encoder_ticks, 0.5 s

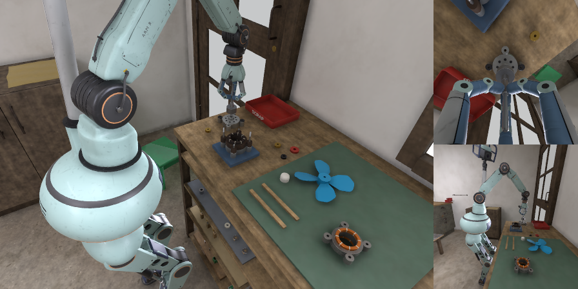R joints -16 29 103 -3 41 -86, 464 136 122, 0 0 -100, -24 97 0, 4, tips 0 -11 132, 9 5 132, -8 4 132. Torso joints 282. Base. Camera -101 -642 666, 42 65 -63, 85 -53 1
1868,2375,3219,2015,2519,1068,4,0,-11,132,9,5,132,-8,4,132,282,0,0,2048

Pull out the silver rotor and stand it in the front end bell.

1869,2403,3225,2013,2485,1069,0,0,-1,124,-6,-3,120,7,-4,120,282,0,0,2048
